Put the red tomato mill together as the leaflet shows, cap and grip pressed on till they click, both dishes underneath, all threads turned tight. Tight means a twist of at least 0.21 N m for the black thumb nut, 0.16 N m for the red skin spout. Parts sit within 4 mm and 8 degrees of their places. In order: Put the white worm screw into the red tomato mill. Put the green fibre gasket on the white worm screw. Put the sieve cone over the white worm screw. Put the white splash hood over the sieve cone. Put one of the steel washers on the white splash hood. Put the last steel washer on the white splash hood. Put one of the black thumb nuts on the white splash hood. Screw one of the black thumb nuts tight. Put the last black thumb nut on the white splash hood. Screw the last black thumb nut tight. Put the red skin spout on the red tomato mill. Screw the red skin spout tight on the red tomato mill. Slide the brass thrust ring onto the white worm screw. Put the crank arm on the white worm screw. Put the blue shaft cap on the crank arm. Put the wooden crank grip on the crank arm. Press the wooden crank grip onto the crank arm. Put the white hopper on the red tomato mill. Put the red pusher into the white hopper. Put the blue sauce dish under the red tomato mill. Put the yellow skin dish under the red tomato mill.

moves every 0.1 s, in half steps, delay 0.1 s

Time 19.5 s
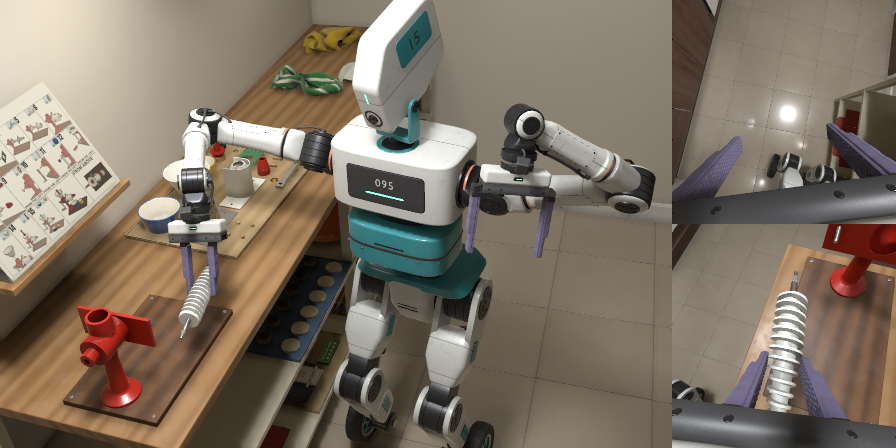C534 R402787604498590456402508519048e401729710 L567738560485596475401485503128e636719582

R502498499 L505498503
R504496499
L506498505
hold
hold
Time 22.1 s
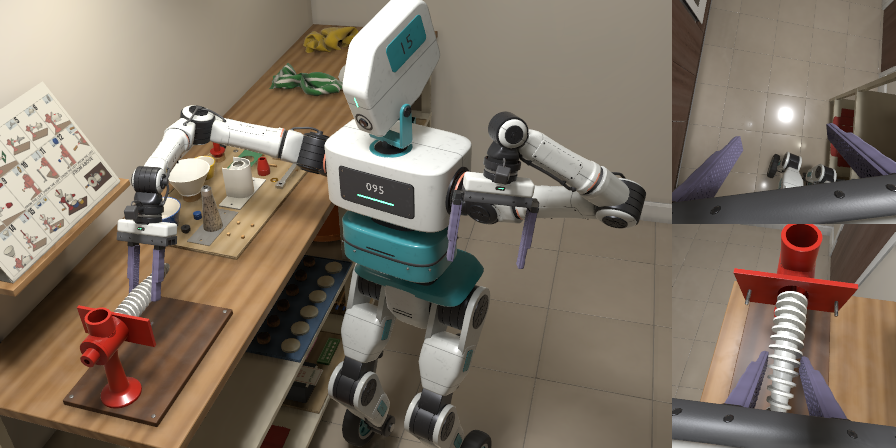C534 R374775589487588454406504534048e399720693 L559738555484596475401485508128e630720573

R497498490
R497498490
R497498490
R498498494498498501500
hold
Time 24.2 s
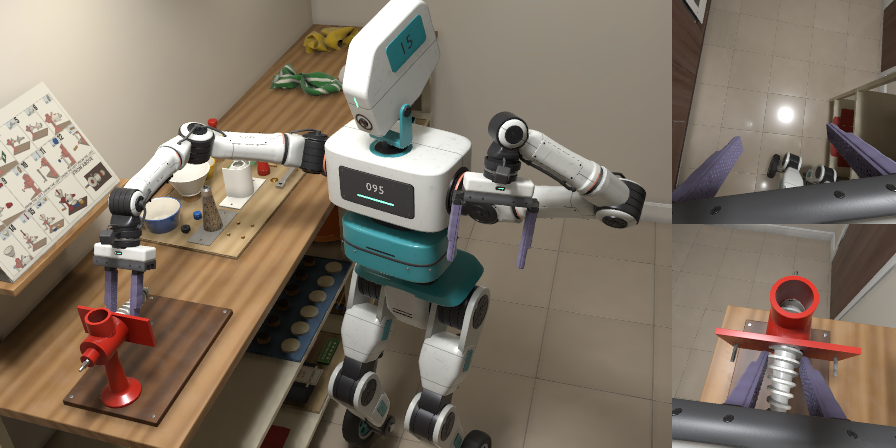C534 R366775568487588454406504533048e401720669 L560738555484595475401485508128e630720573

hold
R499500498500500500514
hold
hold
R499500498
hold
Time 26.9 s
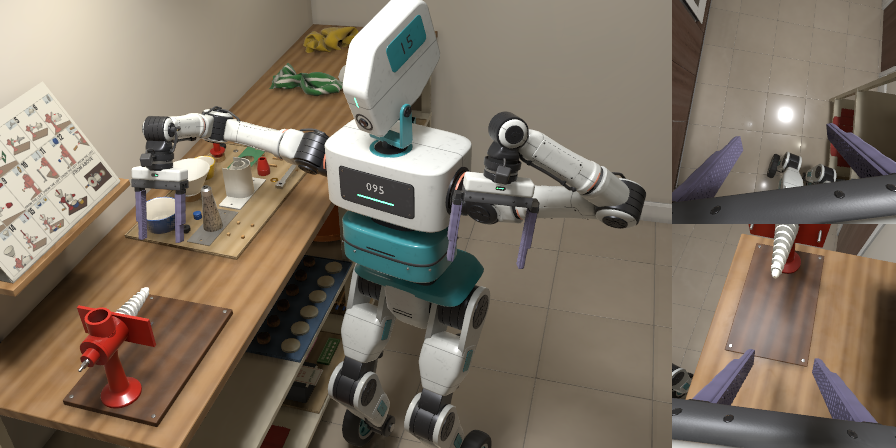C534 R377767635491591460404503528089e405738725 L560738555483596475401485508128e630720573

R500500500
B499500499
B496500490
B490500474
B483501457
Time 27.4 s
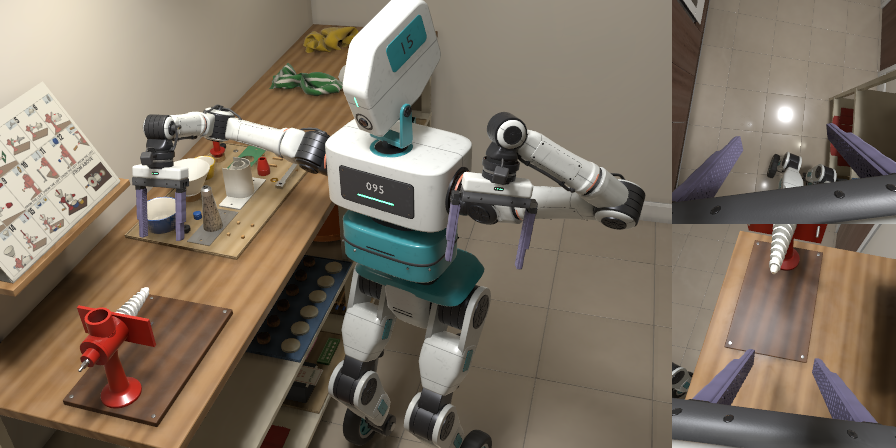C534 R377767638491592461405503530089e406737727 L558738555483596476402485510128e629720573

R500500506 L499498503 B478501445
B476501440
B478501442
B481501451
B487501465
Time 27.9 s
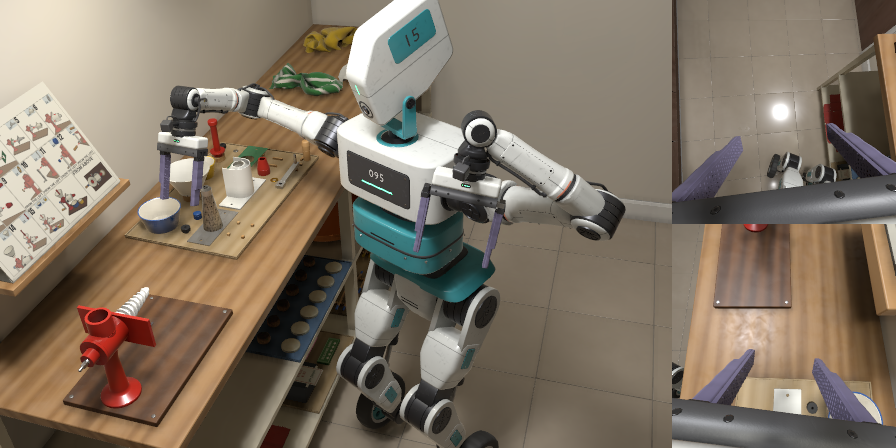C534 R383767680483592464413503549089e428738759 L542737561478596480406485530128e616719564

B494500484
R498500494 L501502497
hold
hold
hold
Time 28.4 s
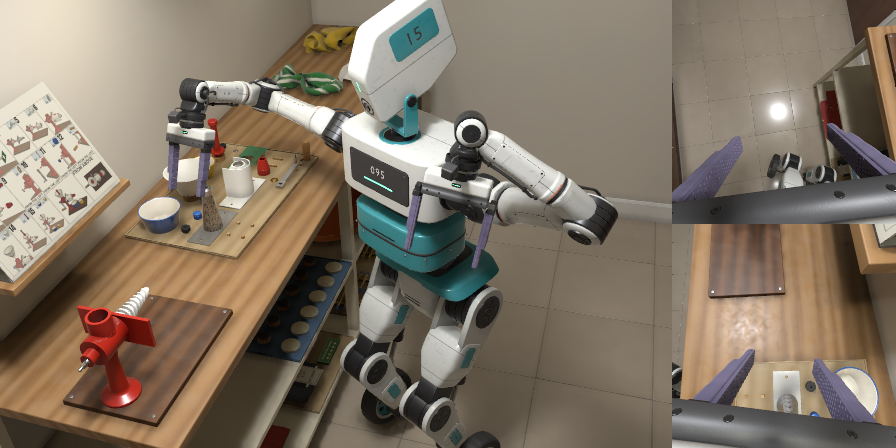C534 R385767688481592465415503553089e436738768 L539738562478596481407485534128e611720561

hold
hold
R509502522502500499500
R520504548503498497500
R527506573503496495500
R533506590505496494500
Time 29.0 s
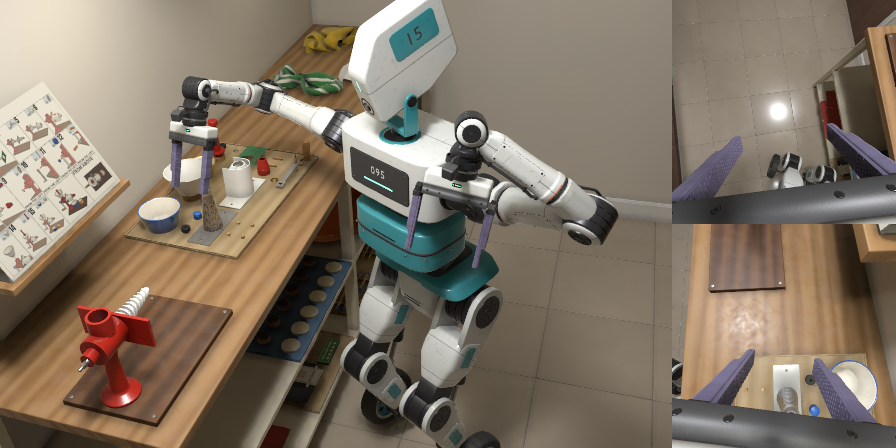C534 R387767693482592466415503552089e438741770 L539738562477596481407485535128e611720561

R534506600506496494500
R535506602508494493500
R529508591506496494500
R523506579506496494500e531516519
R522506575507496496500e537496524
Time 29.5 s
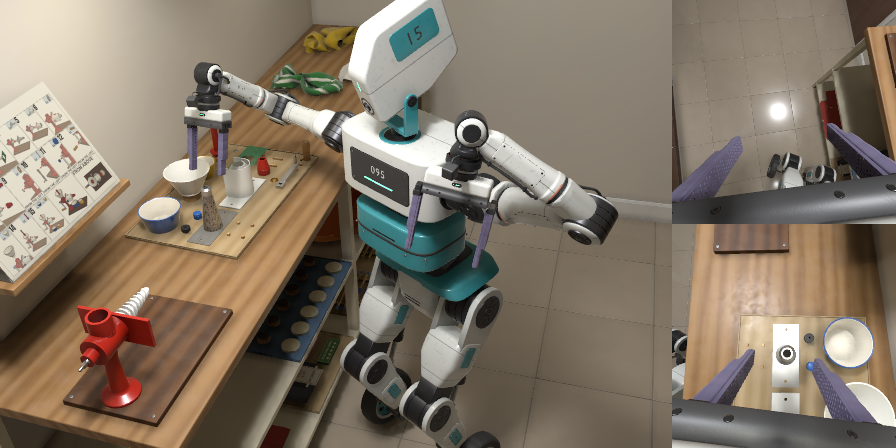C534 R396769719488594469413505549089e447754777 L539738562477596481407485535128e611720561

R523506579507496496500e550484532
R522506583506498494500e555474533
R523506591508496493500e553470529
R523508600509496495500e559472527
R525512605511496494500e558472524
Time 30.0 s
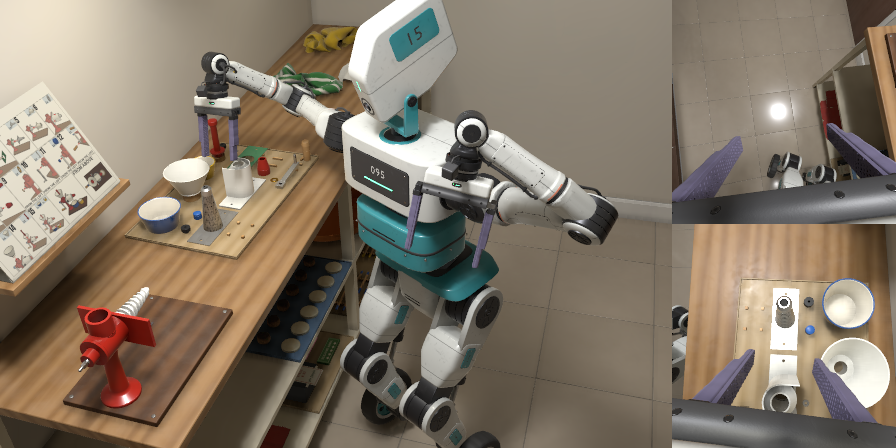C534 R402771741494596474411507546089e461750785 L539738562478596481407485534128e611720561

R524516610511496494500e559464521
R522518608511494494500e558454517 Le500500500
R519518607511496496500e552446511
R516522608512496498500e548442506
R516528608514496498500e540438500
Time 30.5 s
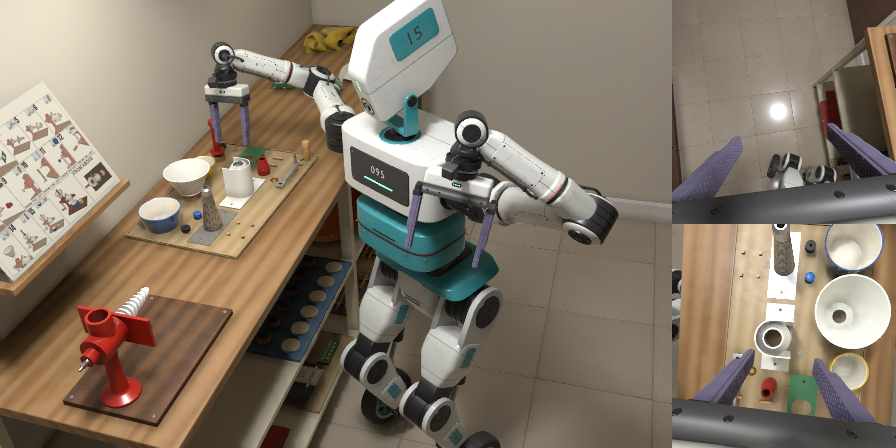C534 R408775771499598482410507542089e476739790 L539738562477595481407485535128e611720561

R513532607515496500500e534438495
R511536606515496501500e523456495
R510544604515496501500
R508556598515498500500
R505566582511498501500
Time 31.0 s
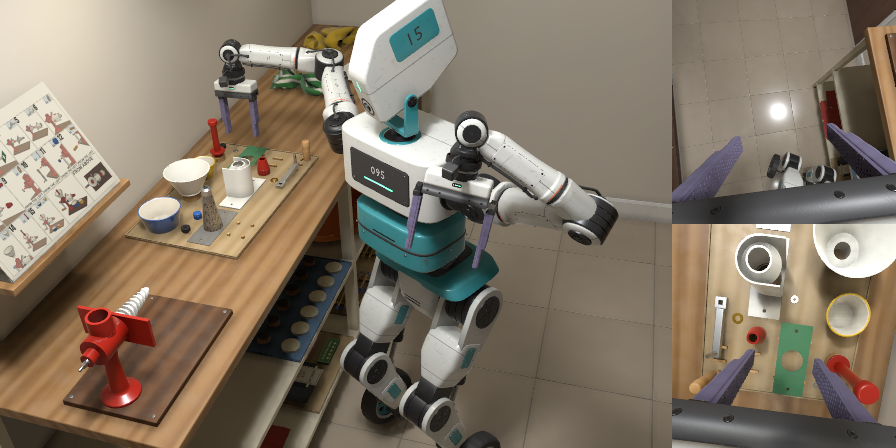C534 R411784800501600495408503539089e484727790 L539738562477595481407485534128e611720561

R504576560
R501576537
R500564515503500501500
R501542502
hold
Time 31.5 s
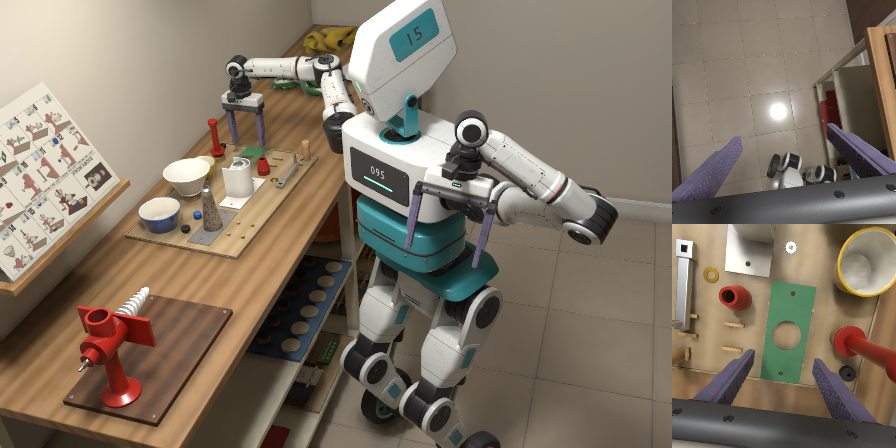C534 R412803815500600499408501538089e483732791 L539738562477595481407485535128e611720561

R499502498
hold
hold
hold
R500514500
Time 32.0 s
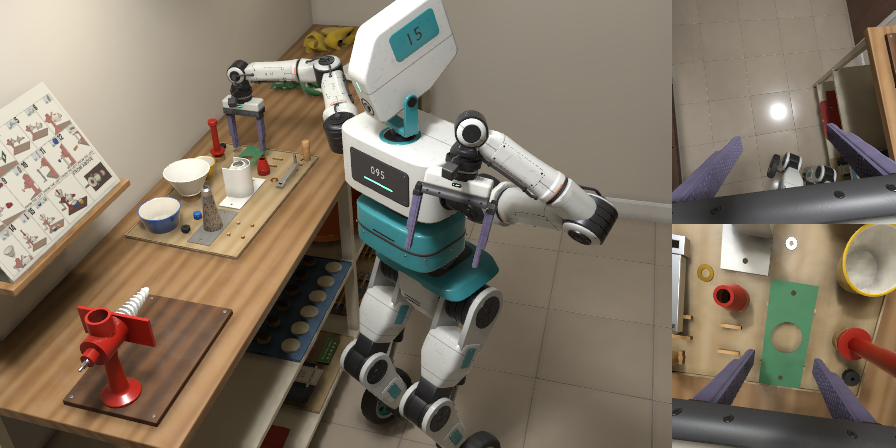C534 R412805815500600500408500538089e483733791 L539738562477595481407485535128e611720561

R501530502
R500536500e499518503
R500532500
R498518501
R500506500
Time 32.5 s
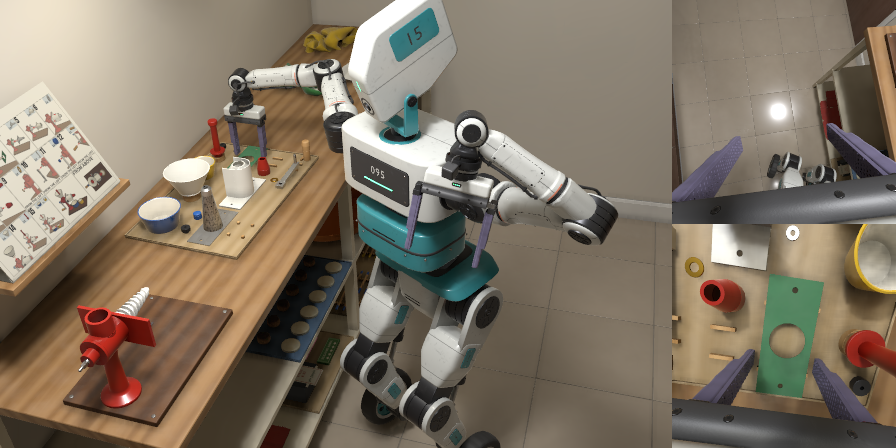C534 R412812815500600500408500538089e483736791 L539738562477595481407485535128e611720561

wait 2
R500500500500500500460
R500500500500500500460
R500500500500500500460
hold
R500500500500500500460
R500500500500500500490
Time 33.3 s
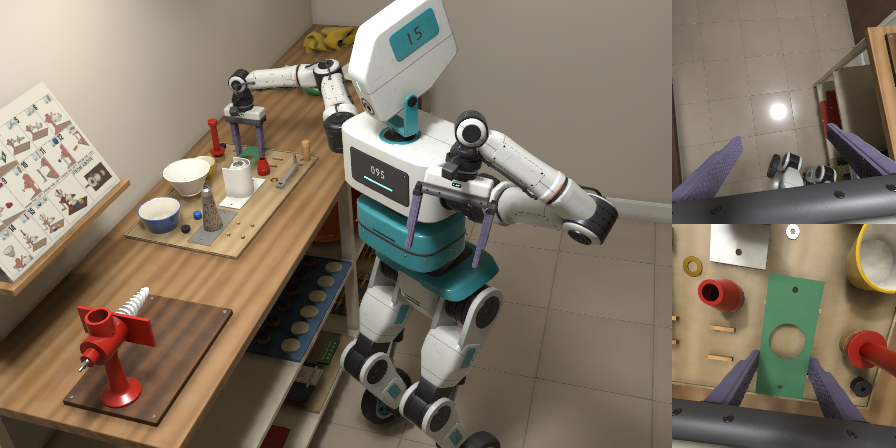C534 R412813815500600500408500538073e483736791 L539738562477596481407485535128e611720561

R500500500500500500490
R500500500500500500490
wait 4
R500476500
R499452496
R498430482498498501500
R495418464494494502500e506480498
R490418442489488506500e508488499
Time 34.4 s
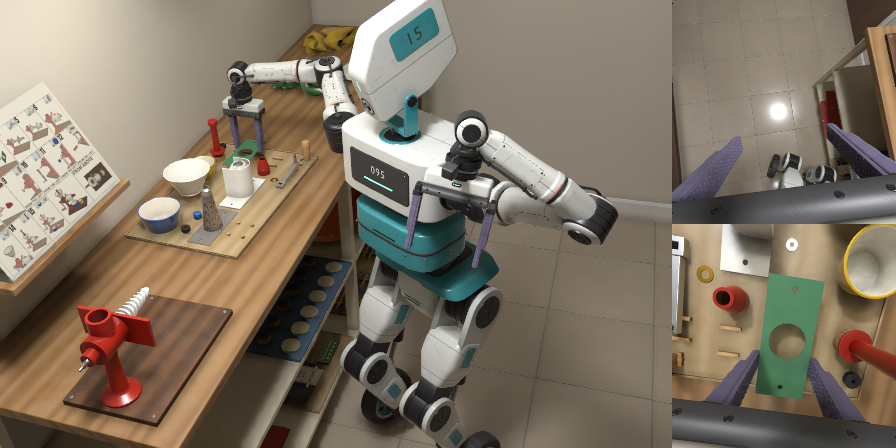C534 R412803813499600499407500538073e484732791 L539738562478595481407485534128e611720561

R487426425483480507500
R485434412480476510500
R482440405478476511500
R481446401479476513500
R480452397480476515500
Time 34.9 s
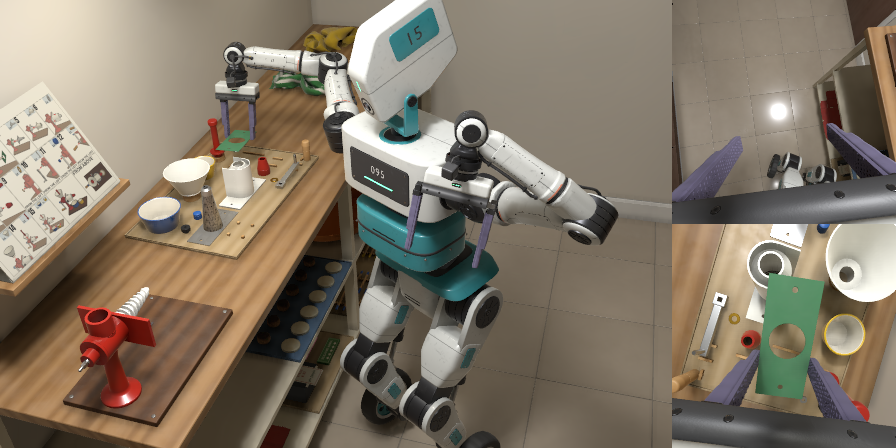C534 R408783792493599485402496521073e486730791 L539738562478595481407485534128e611720561

R480458397480476515500e492522502
R479462395480476515500
R479466393478476517500
R478468392478476517500
R480470391481478519500
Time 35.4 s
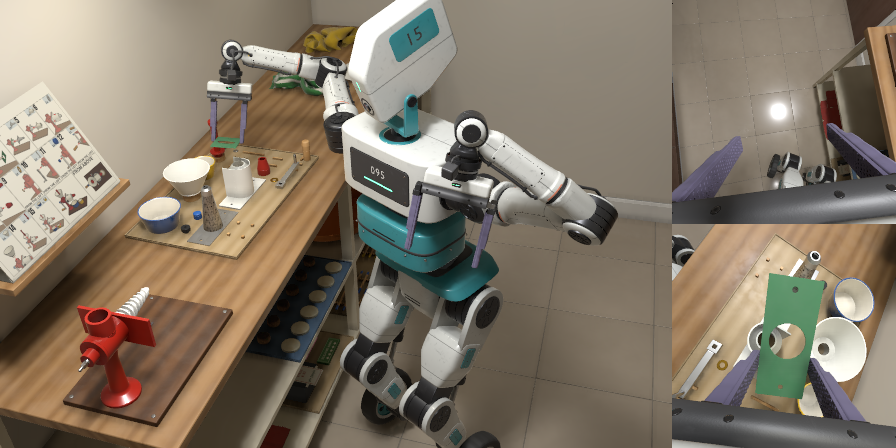C534 R403772764484592465401483500073e484735791 L539738562478596481407485535128e611720561

R478474392481478519500
R478478392481478521500
R478482392481478521500
R480484391481480521500e472524496
R478484390482480523500e472524496
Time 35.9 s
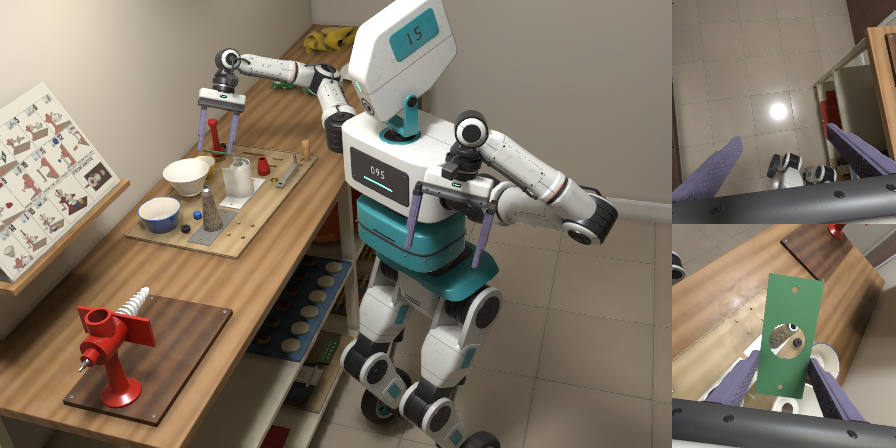C534 R397765734478581446408465484073e478740791 L539738562478595481407485535128e611720561

R478488392483482524500e469518495
R478490392483482524500e469512495
R478492392483482524500e465512490 Le500500500
R478496392484484524500e465510490
R478498392485486526500e462504487
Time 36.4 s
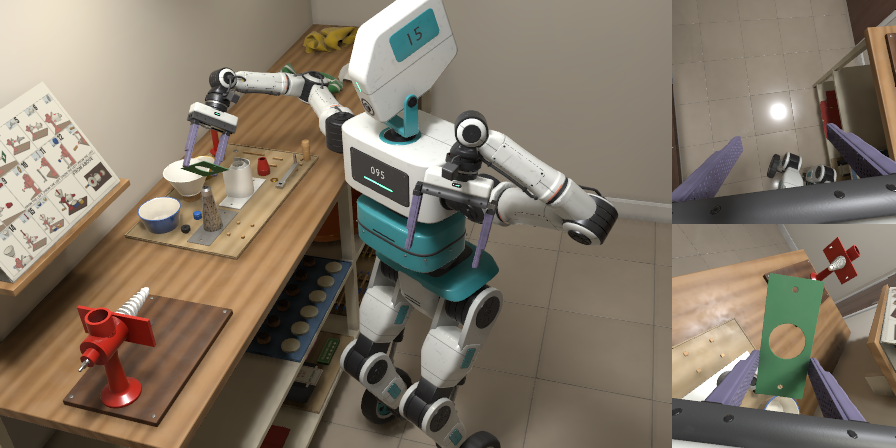C534 R392762703474566429422443476073e469744789 L539738562478596481407485535128e611720561

R476500392483486526500e459502484
R476502392483486526500e456500480
R477504394486488528500e450498476
R477506394486490530500e447496471
R477510394486490528500e443496466
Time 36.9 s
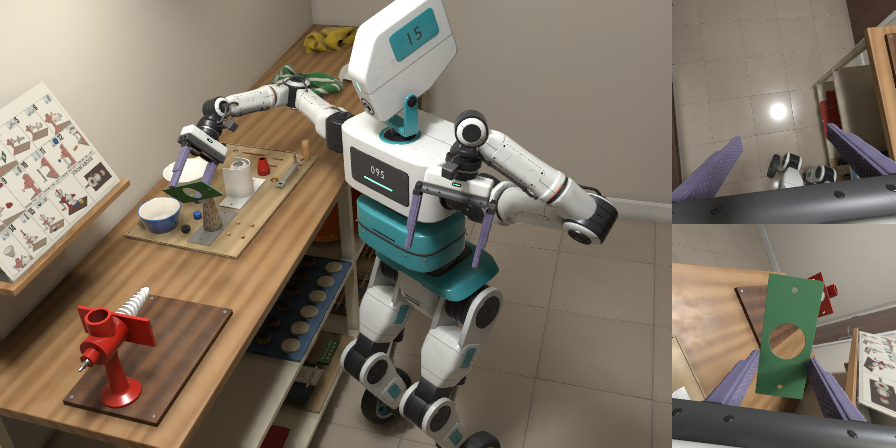C534 R386762673470548417441423476073e456744783 L539737562477595481407485535128e611720561

R477512396484490528500
R476514397484492530500
R476514397486494530500
R476516398486494530500
R475520401486496530500
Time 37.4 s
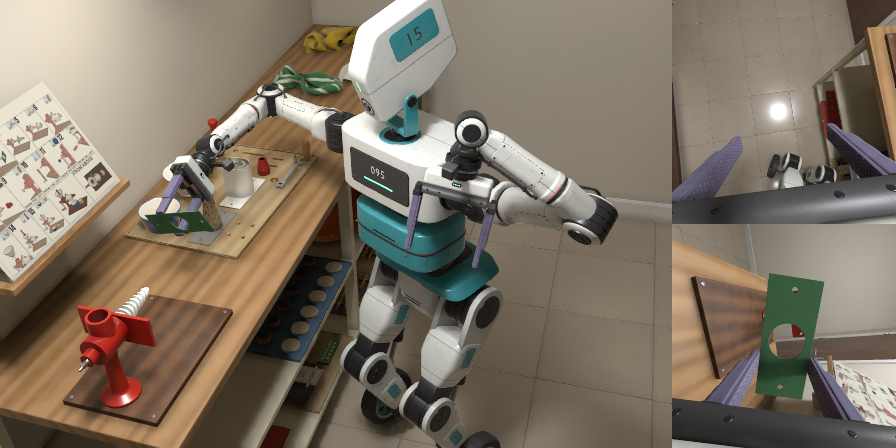C534 R380764644468527409466407484073e438744771 L539738562477595481407485535128e611720561

R474522403486498530500
R474522403486498530500
R472522404486500528500
R471522402488500521500
R470524405494502514500
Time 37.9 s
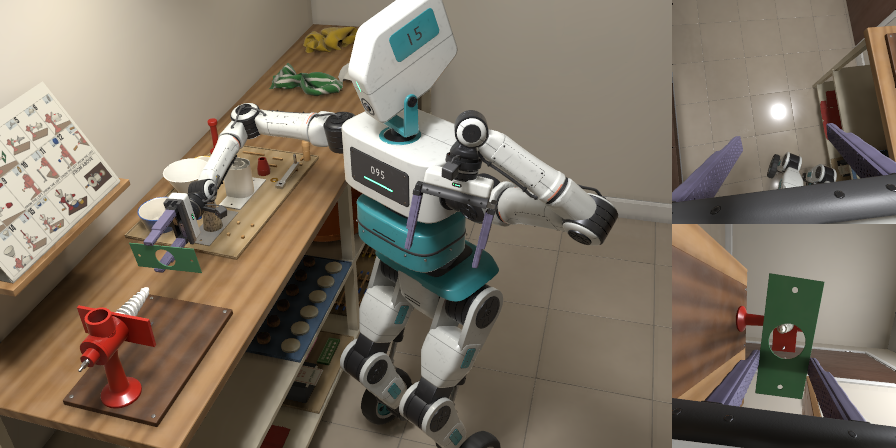C534 R374769616467505406493400497073e422750749 L539738562477595481407485535128e611720561

R468516414498502507500
R468508424
R469504430
R470504432e491502425
R468504433e494496422
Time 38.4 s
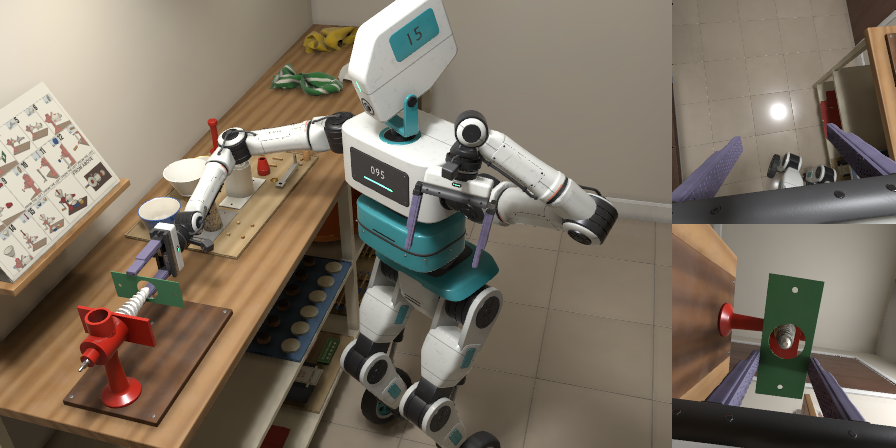C534 R368772593467500406500400501073e415756725 L539738562477595481407485535128e611720561

R469504434
R472506444
R478502457
R484502476
R490502488
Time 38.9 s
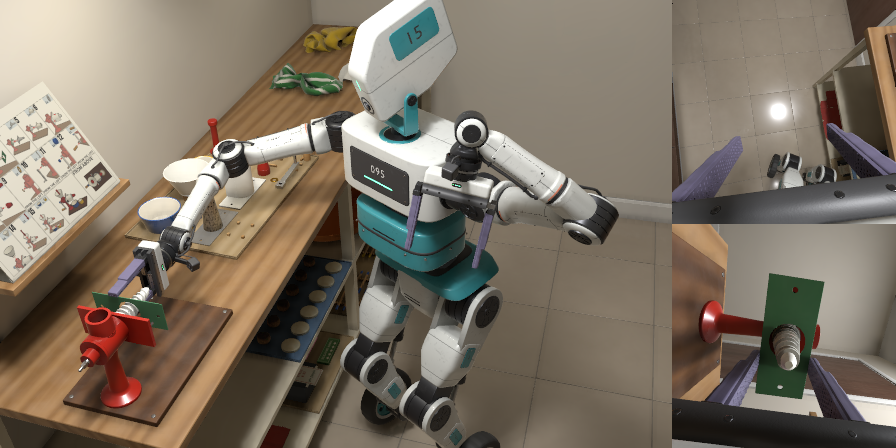C534 R361772576467500406500400500073e415753706 L539738562478596481407485534128e611720561

hold
hold
hold
R499500498
R499498496
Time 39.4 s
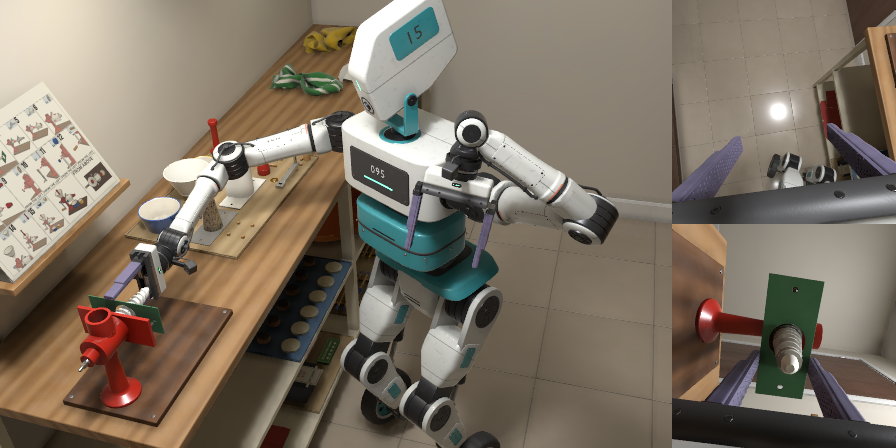C534 R360772575466500406499400500073e415753703 L539738562477595481407485535128e611720561

R498498494
R498498492
R496500489
R496500489
hold
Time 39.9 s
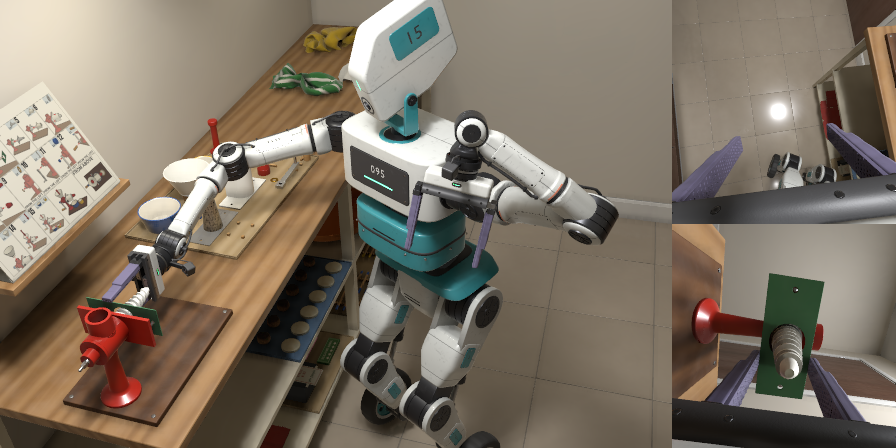C534 R360772572467500406499400500073e415752701 L539738562477595481407485535128e611720561

hold
hold
hold
R496500487
R490500474
R491500471
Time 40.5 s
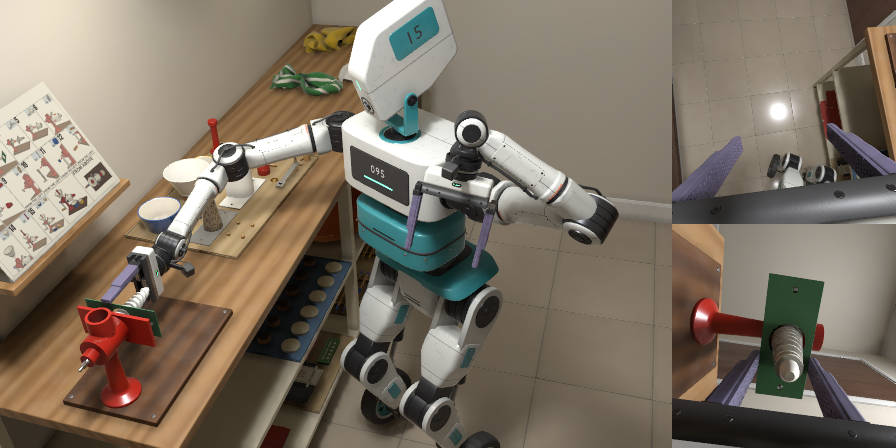C534 R359772571466500406499400500073e416752698 L539738562477595481407485535128e611720561

R491500480
R495500491
R497500497
hold
hold
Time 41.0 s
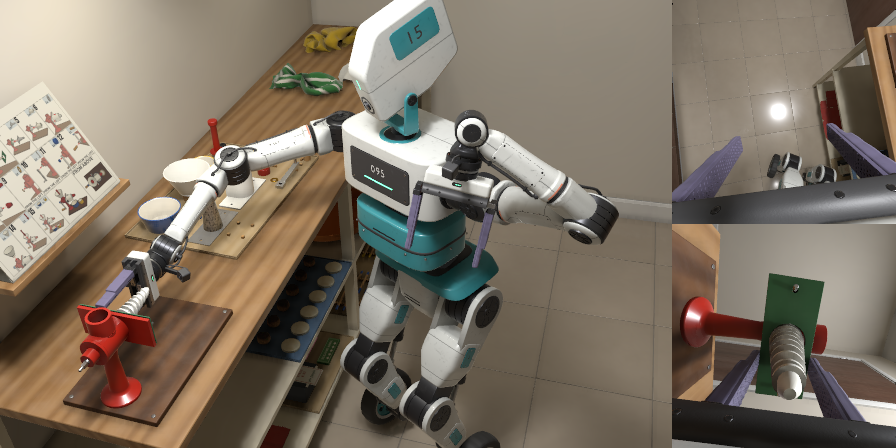C534 R357772567466500406499400500073e417751692 L539737562477595481407485535128e611720561

R501502496500500500511
hold
hold
hold
hold
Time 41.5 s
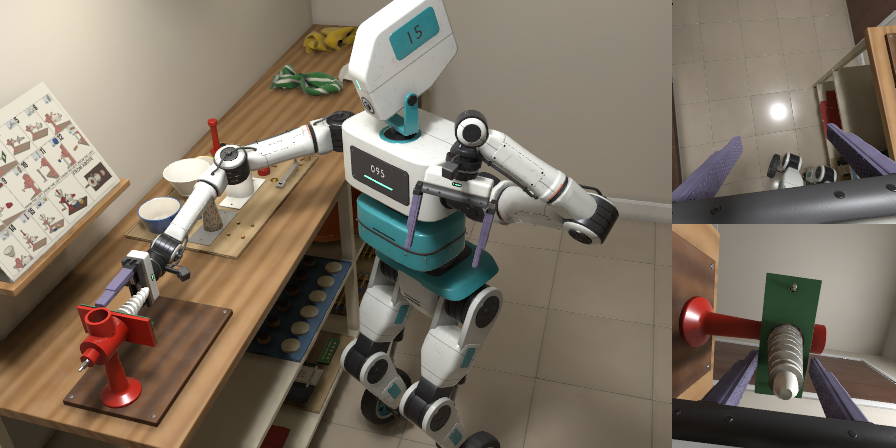C534 R357772567466501406499400499084e417750692 L539737562477595481407485535128e611720561

hold
hold
hold
hold
R507502523
R516502550502500499496
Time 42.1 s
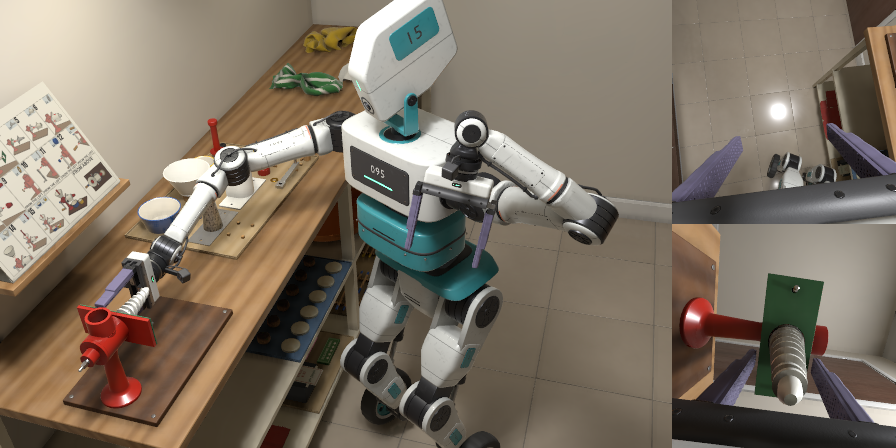C534 R357772566466500406499400500084e417751692 L539738562477596481407485534128e611720561

R519500574504500492500
R524500581508500487500
R521500567510500484500
R520502544508498485500e506530557
R515502535508498487500e508536544
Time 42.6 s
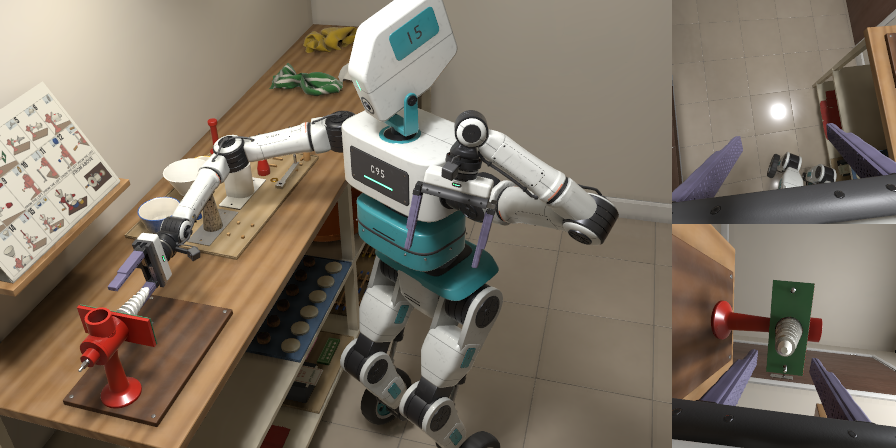C534 R362773584466509406491401494080e414754715 L539738562477595481407485535128e611720561

R508504539508500487500
R511500547510502484500
R516502564516504476500e509492560
R518504582518506469500e512484570
R520504590519508469500
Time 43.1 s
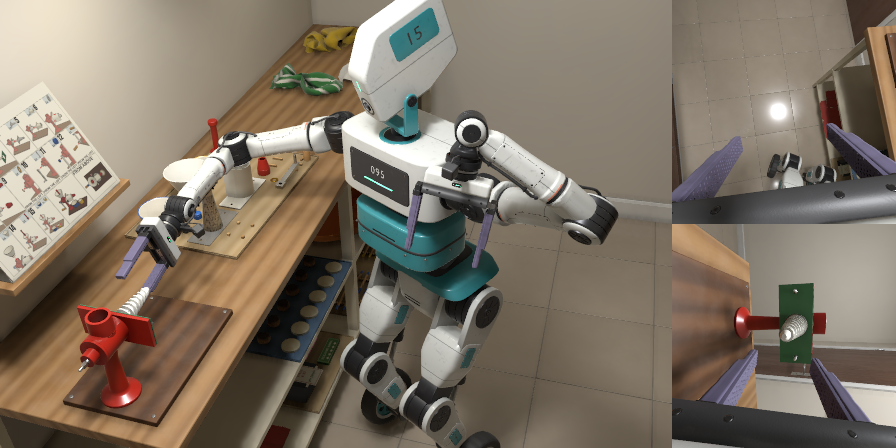C534 R365773597467524408475404484080e416757728 L539738562477596481407485535128e611720561

R520504590519510469500
R521504592519512467500
R520504595517512467500
R520504595517514467500
R520504595518516469500
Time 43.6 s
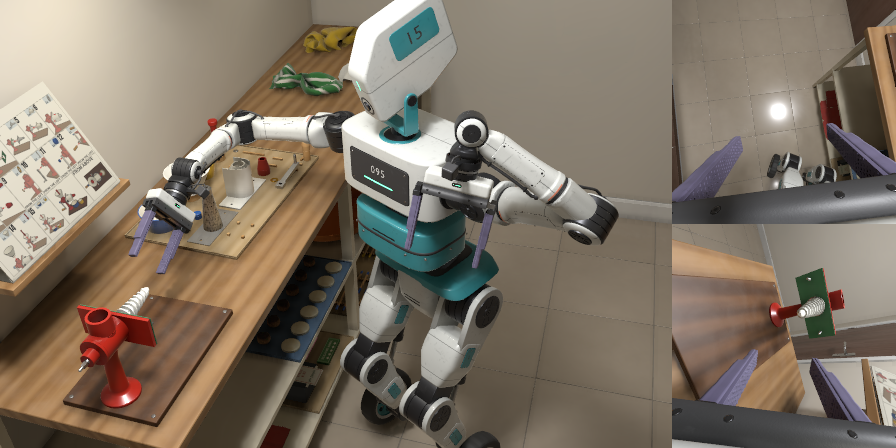C534 R370774622469548418446420473080e421750746 L539738562477596481407485534128e611720561

R522504596516518470500
R523502598516520470500
R523502598516520470500
R522504596516520472500
R522504596516522472500
